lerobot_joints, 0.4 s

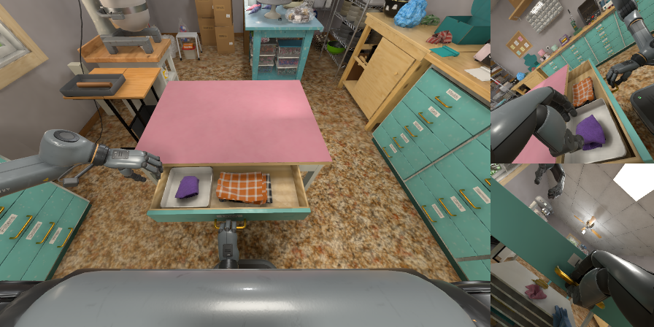R joints -14 11 -72 76 -102 -70 117, 298 75 11, 71 1 -71, 71 3 71, 0, tips 16 45 120, 24 53 123, 6 52 122, -13 54 120. L joints -1 102 -33 103 -28 50 78, 418 332 207, 3 -13 -99, -28 95 -14, 36, tips 17 -21 124, 26 -73 124, 6 -73 124, -15 -73 121. Torso joints 636. Base. Head 0 54. Camera 123 1 697, 58 0 -81, 0 -100 0
{"right_j1.pos": -14.0, "right_j2.pos": 11.3, "right_j3.pos": -72.2, "right_j4.pos": 75.7, "right_j5.pos": -102.3, "right_j6.pos": -70.2, "right_j7.pos": 117.5, "right_grip.pos": 0, "right_thumb_x.pos": 16.3, "right_thumb_y.pos": 45.5, "right_thumb_z.pos": 120.3, "right_index_x.pos": 24.0, "right_index_y.pos": 52.9, "right_index_z.pos": 123.3, "right_middle_x.pos": 5.6, "right_middle_y.pos": 52.3, "right_middle_z.pos": 121.5, "right_ring_x.pos": -13.2, "right_ring_y.pos": 54.1, "right_ring_z.pos": 119.8, "left_j1.pos": -0.9, "left_j2.pos": 101.5, "left_j3.pos": -32.9, "left_j4.pos": 103.3, "left_j5.pos": -28.0, "left_j6.pos": 50.1, "left_j7.pos": 78.0, "left_grip.pos": 37, "left_thumb_x.pos": 16.5, "left_thumb_y.pos": -20.7, "left_thumb_z.pos": 123.5, "left_index_x.pos": 25.9, "left_index_y.pos": -72.5, "left_index_z.pos": 124.4, "left_middle_x.pos": 5.6, "left_middle_y.pos": -73.4, "left_middle_z.pos": 124.4, "left_ring_x.pos": -15.0, "left_ring_y.pos": -73.5, "left_ring_z.pos": 120.9, "t1.pos": 636.3, "forward.pos": 0.0, "left.pos": 0.0, "turn_left.pos": 0.0, "pan.pos": 0.0, "tilt.pos": 54.3}

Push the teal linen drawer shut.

{"right_j1.pos": -11.5, "right_j2.pos": 10.5, "right_j3.pos": -70.1, "right_j4.pos": 75.7, "right_j5.pos": -100.4, "right_j6.pos": -67.8, "right_j7.pos": 116.6, "right_grip.pos": 0, "right_thumb_x.pos": 20.7, "right_thumb_y.pos": 69.4, "right_thumb_z.pos": 107.3, "right_index_x.pos": 23.2, "right_index_y.pos": 36.9, "right_index_z.pos": 115.6, "right_middle_x.pos": 5.6, "right_middle_y.pos": 48.7, "right_middle_z.pos": 119.5, "right_ring_x.pos": -13.2, "right_ring_y.pos": 51.5, "right_ring_z.pos": 118.7, "left_j1.pos": -0.9, "left_j2.pos": 101.5, "left_j3.pos": -32.9, "left_j4.pos": 103.4, "left_j5.pos": -28.0, "left_j6.pos": 50.1, "left_j7.pos": 78.0, "left_grip.pos": 37, "left_thumb_x.pos": 16.6, "left_thumb_y.pos": -20.5, "left_thumb_z.pos": 123.5, "left_index_x.pos": 25.4, "left_index_y.pos": -72.6, "left_index_z.pos": 124.4, "left_middle_x.pos": 5.6, "left_middle_y.pos": -73.4, "left_middle_z.pos": 124.3, "left_ring_x.pos": -15.4, "left_ring_y.pos": -73.5, "left_ring_z.pos": 120.9, "t1.pos": 636.5, "forward.pos": 0.0, "left.pos": 0.0, "turn_left.pos": 0.0, "pan.pos": 0.0, "tilt.pos": 54.2}
